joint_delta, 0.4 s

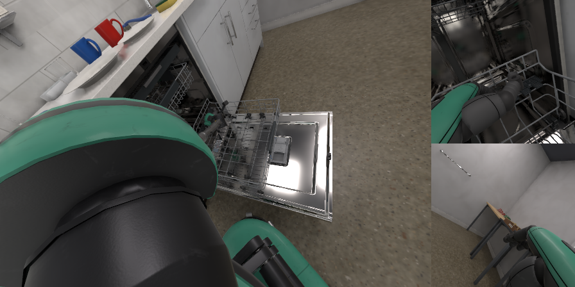R joints 78 66 -22 119 55 -59 29, 668 -259 917, 58 12 -81, 78 20 59, 96, tips 15 -12 123, 21 106 124, 4 106 125, -13 107 122, -28 104 102. L joints 31 41 7 38 -27 -45 129, 379 793 362, 21 43 -88, 40 -86 -33, 11, tips 73 -81 76, 21 -105 125, 5 -108 125, -13 -107 121, -29 -104 102. Torso joints 23. Base. Head 59 40. Camera 242 72 1005, 4 66 -75, 75 -52 -41

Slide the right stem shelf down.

R499501501500502501500500t500500500r500500500 L440502532601537450465497t500500500i500499500m497507501r501503502l501500500 B500500500
